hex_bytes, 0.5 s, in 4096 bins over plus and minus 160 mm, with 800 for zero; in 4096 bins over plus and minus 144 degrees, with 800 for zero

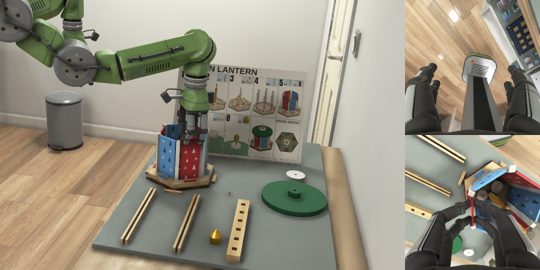R 4 504 1218, -1 100 -1, -34 0 94, 0, tips 18 -7 146, 18 7 146, -18 8 146, -18 -7 146. L -385 436 1523, 0 100 0, 66 0 -75, 126, tips 18 74 147, 18 -74 147, -18 -74 147, -18 74 147. Base. Camera 657, 3 37 93, 100 -7 0

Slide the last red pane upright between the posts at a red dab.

7FD7ED844800800800FFF80079981F80089384080088983C800776843800800800800800800000800800800800800800800800800800800800800800800
